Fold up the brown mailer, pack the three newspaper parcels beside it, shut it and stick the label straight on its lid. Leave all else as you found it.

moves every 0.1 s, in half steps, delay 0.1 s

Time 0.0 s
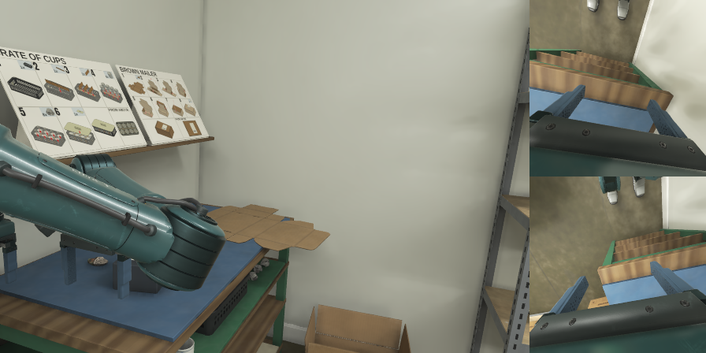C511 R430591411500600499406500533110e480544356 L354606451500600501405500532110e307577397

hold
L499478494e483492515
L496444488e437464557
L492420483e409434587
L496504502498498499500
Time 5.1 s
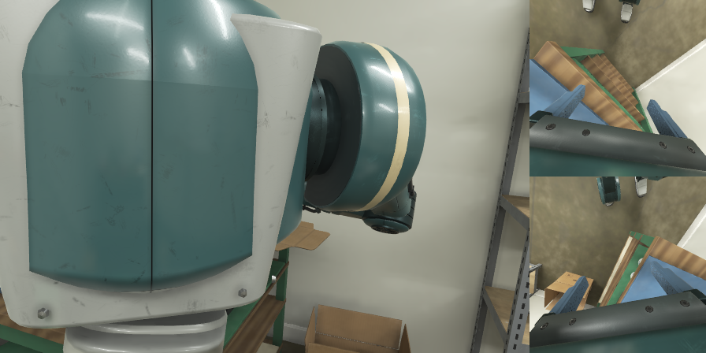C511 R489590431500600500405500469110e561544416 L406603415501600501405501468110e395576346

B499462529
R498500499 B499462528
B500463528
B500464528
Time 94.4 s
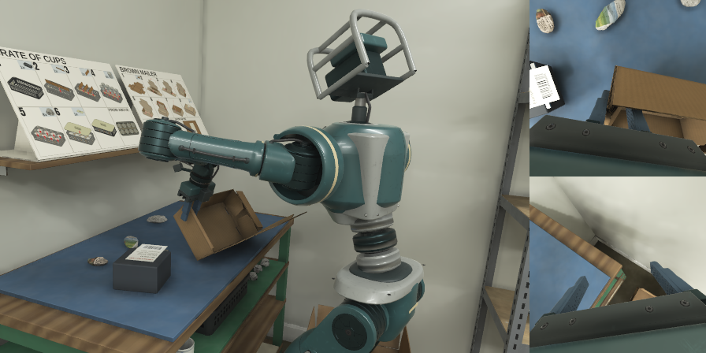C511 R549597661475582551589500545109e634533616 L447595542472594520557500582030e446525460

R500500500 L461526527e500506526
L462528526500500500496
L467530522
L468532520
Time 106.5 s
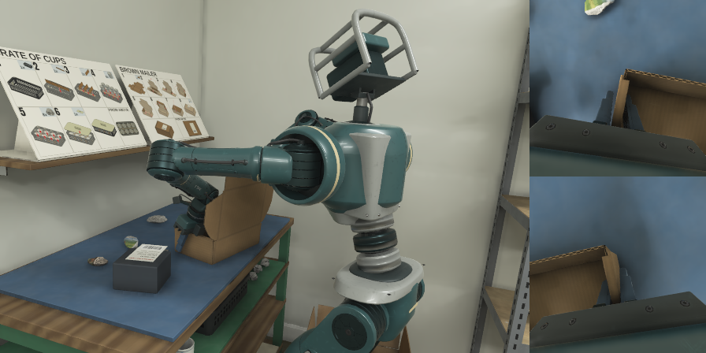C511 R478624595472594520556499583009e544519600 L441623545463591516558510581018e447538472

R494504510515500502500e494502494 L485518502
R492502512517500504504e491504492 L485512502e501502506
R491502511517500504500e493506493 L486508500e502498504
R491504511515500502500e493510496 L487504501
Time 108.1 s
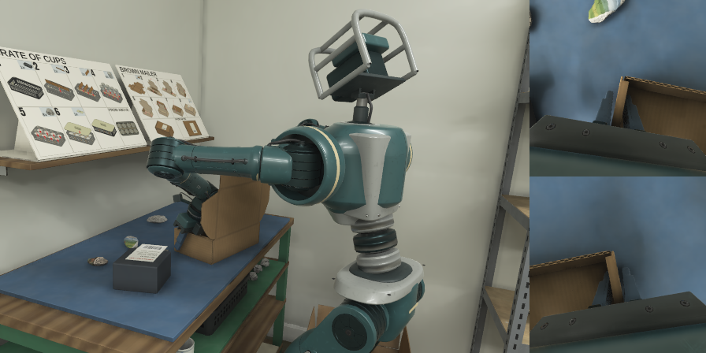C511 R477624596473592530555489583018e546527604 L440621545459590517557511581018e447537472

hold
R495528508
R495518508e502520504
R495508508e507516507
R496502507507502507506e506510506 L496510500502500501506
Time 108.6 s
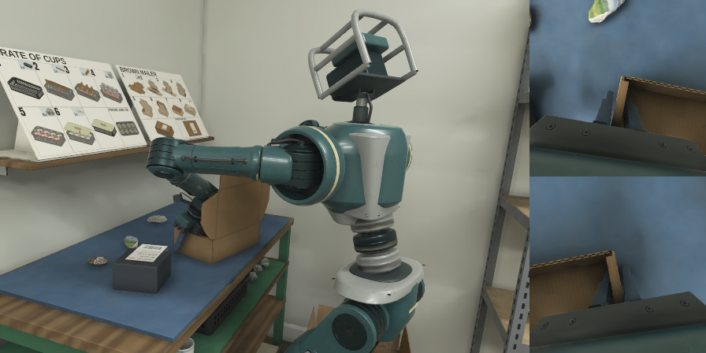C511 R477624596473592530555489583018e546528605 L440622545459590517557511581018e447537472

R496498502501502506500e506504506 L498506499501500498500
R498496499495502504510e511502509 L500500500502498494507
R499496497492502502500 L503496499504498490500
R499492494491502499500 L504492500504500490500
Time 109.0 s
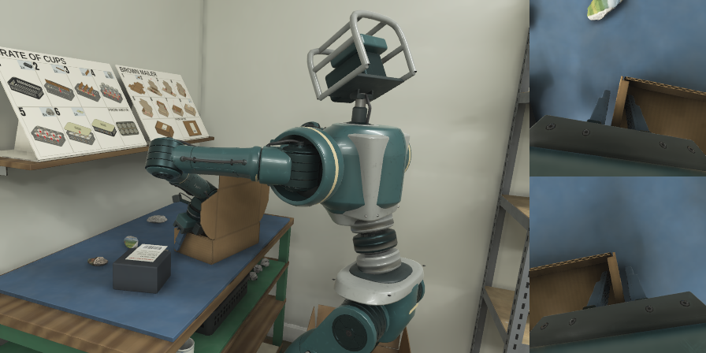C511 R477623596472592528556492583030e549530607 L440622545463591516557508582030e446537470

R499492494 L503494502502500494500
R501498498497500501500
L500502500
hold
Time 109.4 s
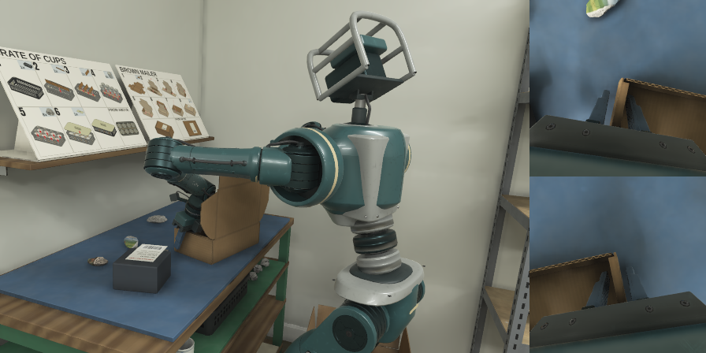C511 R477622595472593525556494582030e549529607 L441620546466593517557505582030e446536470

hold
hold
L498502499
R502504501 L499504497
hold
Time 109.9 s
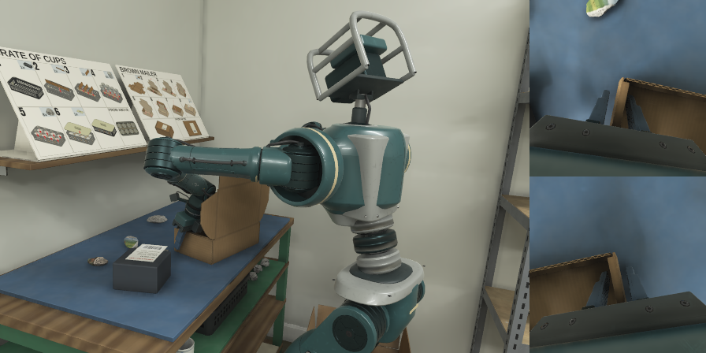C511 R477622596472593525556495582030e550529607 L441621545466593517557505582030e446537470

hold
hold
R499482502495500497500 L499504502504500498487
R496462502491500492500 L499506502505500496477
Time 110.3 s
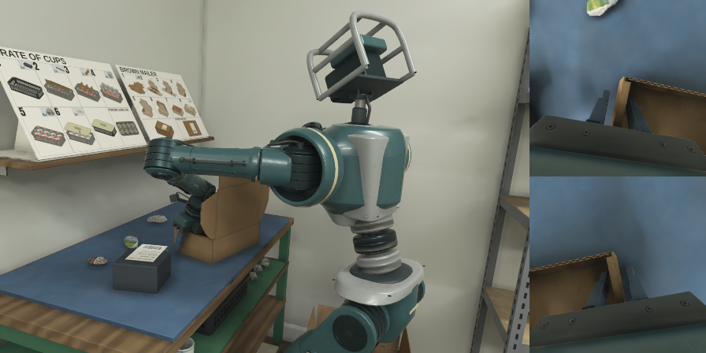C511 R477621596473593524556495583030e550529608 L441621545467593518557504582024e446537469

R496452502488500490500 L497506501505500496500
R498448503486500491500 L499506502505500496500
R497426508480500490500 L498506499
R498408515476502489507 L501506498
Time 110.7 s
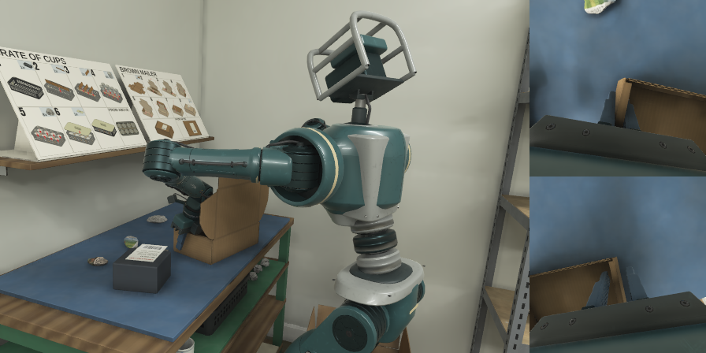C511 R477611596479596516556499583030e552526609 L441622546469593521557500582010e446538467

R522430533484504495500 L508506495500500500500
R551470551499508502510 L516506494
R565492562507512504500e565476532 L523506491
R565496562508512505507 L523506491
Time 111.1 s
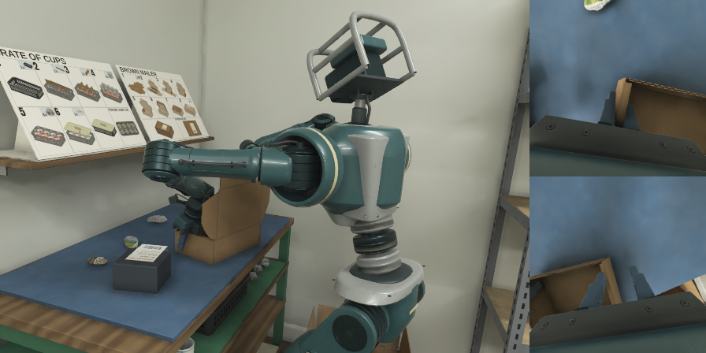C511 R485599606481598510561504579043e565519615 L443622545469593522557500582009e446538467

R563496561508510505500 L521506490
R565496562508512505510 L520506491500500500509
R571496567508514505500 L513504494498500499500
R578496571510516506511 L504498498498500496518
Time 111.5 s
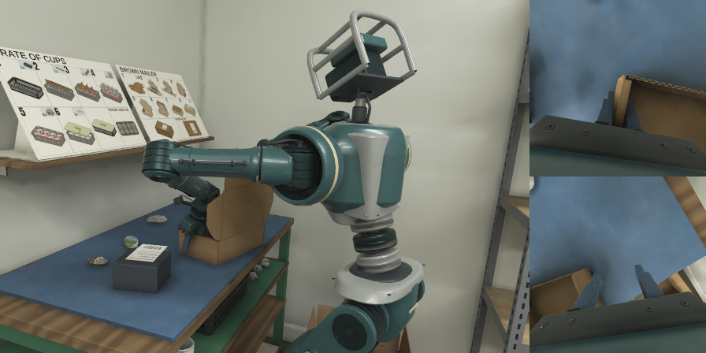C511 R497598618478596517566502575060e576518619 L447622543469593521557500582018e446538466

R582496573512516508500 L500492500498500496500
R583496571512516508511e594518512 L500488500498500496500
R583500571512516508500e597524507 L499470502494500491500
R582502569514518509511e592530501 L496450502489500484500
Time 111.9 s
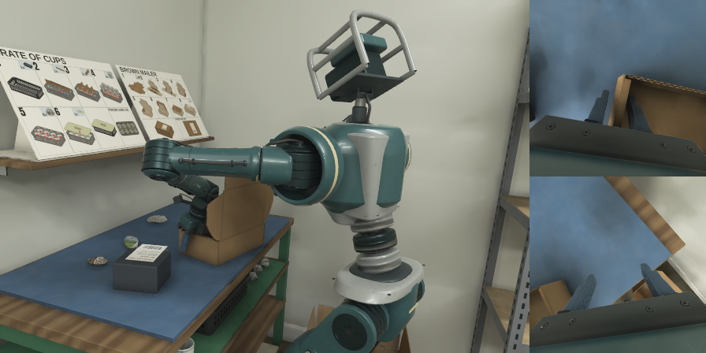C511 R514597633475593527575500567080e596519623 L447620543473594519557500582032e446537466

R580502568514518509500e593532495 L496438502488500481500
R581502566514518509511e587538489 L496436502486500481500
R583500567514518509500e585534483 L491438504487500483503
R582500569514518509511 L483438504487500483508
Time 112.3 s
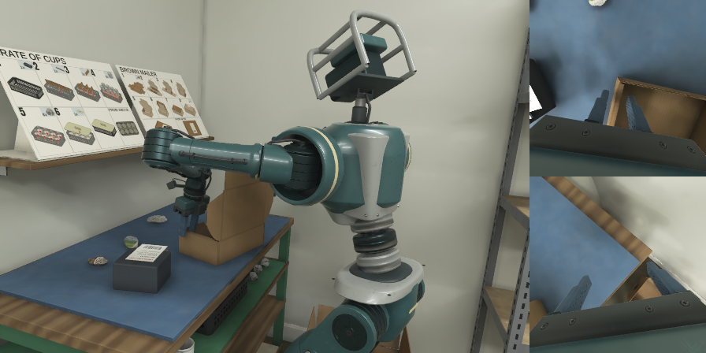C511 R534597649474587541584499555100e621528621 L446605544487599509557500582036e446529467

R580500568512518508500 L476440501489500484500
R578502564512518508500 L471444501491500485500
R549500538 L480468502494500491500
R517500513503504502500
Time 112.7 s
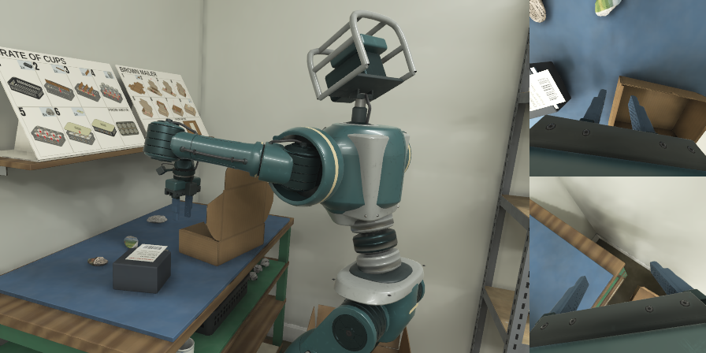C511 R549597661474582551589500545109e634533616 L441595544497600503557499582040e447526468

hold
L498502499500500500500
hold
L500500500
hold
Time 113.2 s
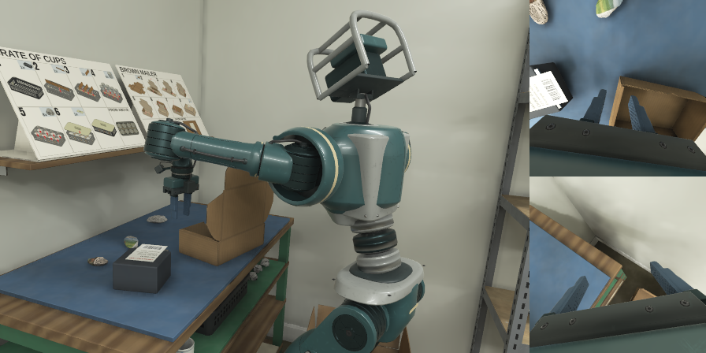C511 R549597661474582551589500545109e634533616 L440595544497600502557500582040e447526469

hold
hold
R497498501
L500498500
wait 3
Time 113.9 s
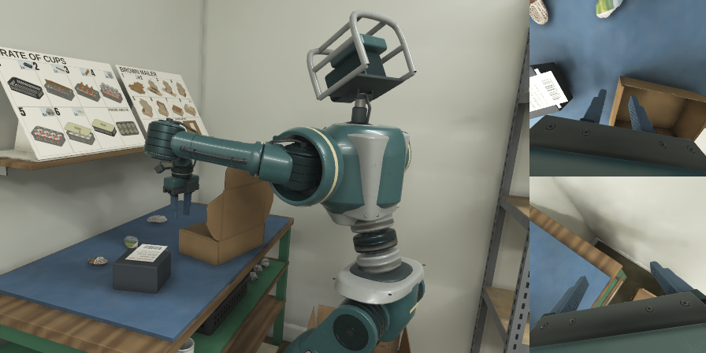C511 R549597662474582551590500545109e634533616 L441594544497600502557500582040e447526469

B500500503
B500500512
B500500525
B500500538
B500500549
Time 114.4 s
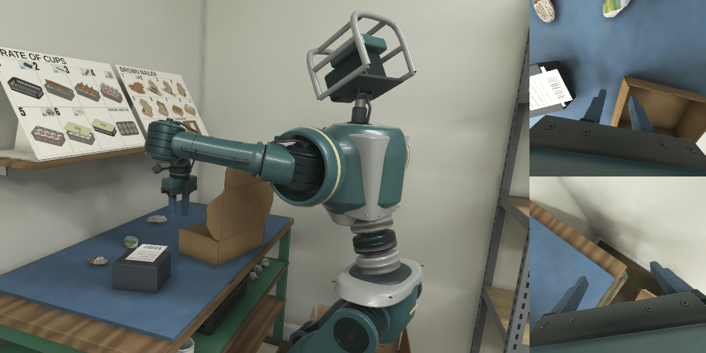C511 R541597660472582550587500549109e625533620 L438594537497600502553500585040e449526461

B499500559
B499500568
B499500574
B500500576
